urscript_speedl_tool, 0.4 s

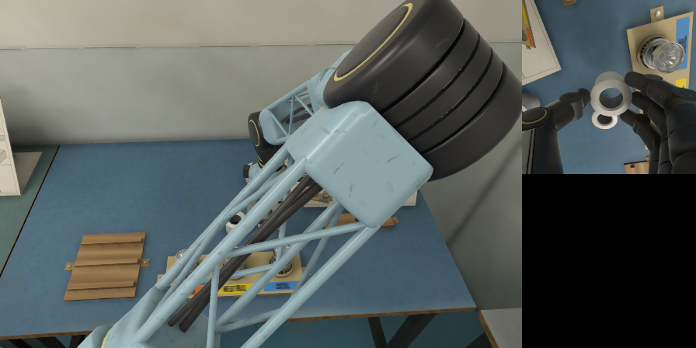R 37 757 589, 1 100 1, -22 1 -97, 54, tips 0 -37 176, 30 29 177, 0 40 179, -30 28 177. Base. Camera 873, 2 72 69, 100 -2 0

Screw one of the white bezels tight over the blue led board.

speedl(in_tool([0.103, 0.149, -0.057, -0.01, 0.00, 0.26]), a=5)
rq_move(189)
set_thumb([0.000, 0.000, 0.000])
set_index([0.000, 0.000, 0.000])
set_middle([0.000, 0.000, 0.000])
set_ring([0.000, 0.000, 0.000])
set_base([0.000, 0.000, 0.000])
